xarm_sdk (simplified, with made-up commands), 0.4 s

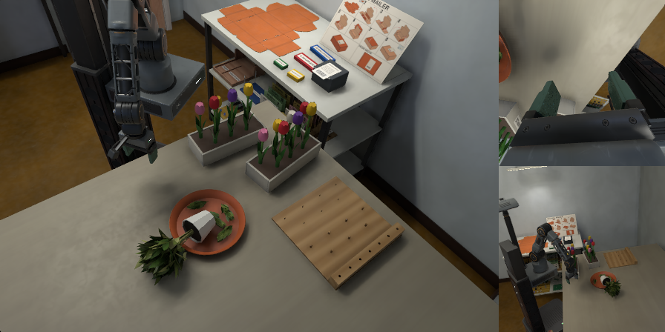R 196 -332 138, 0 0 -100, -100 -2 0, 80. Base. Camera 787 -965 1058, -20 61 -77, 93 36 5
arm.set_servo_cartesian([196.0, -332.4, 137.9, -179.9, 0.3, -88.9])
arm.set_gripper_position(725)
base.move(0.0, 0.0, 0.0)

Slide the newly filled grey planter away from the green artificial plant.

finish()
